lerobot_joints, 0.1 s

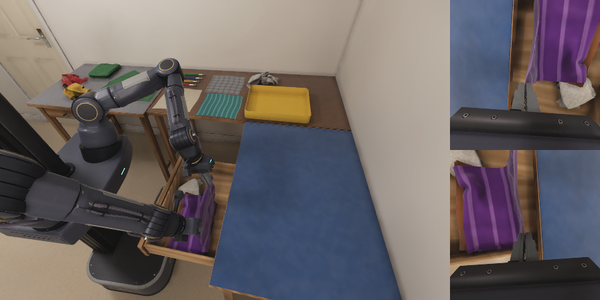R joints 0 49 -2 104 16 8 -110, 530 -122 869, 32 32 -89, 94 -4 33, 2. L joints 23 69 55 100 -98 63 -18, 533 67 890, 32 -7 -95, -95 5 -32, 2. Torso joints 574. Base. Camera 701 -415 1589, -13 68 -72, 99 14 -5
{"right_j1.pos": 0.1, "right_j2.pos": 48.8, "right_j3.pos": -2.3, "right_j4.pos": 104.3, "right_j5.pos": 15.5, "right_j6.pos": 8.2, "right_j7.pos": -110.5, "right_grip.pos": 2, "left_j1.pos": 23.2, "left_j2.pos": 69.2, "left_j3.pos": 55.5, "left_j4.pos": 100.2, "left_j5.pos": -98.3, "left_j6.pos": 62.9, "left_j7.pos": -18.0, "left_grip.pos": 2, "t1.pos": 574.4, "forward.pos": 0.0, "left.pos": 0.0, "turn_left.pos": 0.0}

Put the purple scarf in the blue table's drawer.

{"right_j1.pos": 1.5, "right_j2.pos": 49.0, "right_j3.pos": -1.0, "right_j4.pos": 106.3, "right_j5.pos": 15.1, "right_j6.pos": 5.7, "right_j7.pos": -111.1, "right_grip.pos": 0, "left_j1.pos": 23.6, "left_j2.pos": 69.2, "left_j3.pos": 54.5, "left_j4.pos": 102.6, "left_j5.pos": -100.1, "left_j6.pos": 62.2, "left_j7.pos": -15.3, "left_grip.pos": 3, "t1.pos": 574.4, "forward.pos": 0.1, "left.pos": 0.0, "turn_left.pos": 0.0}
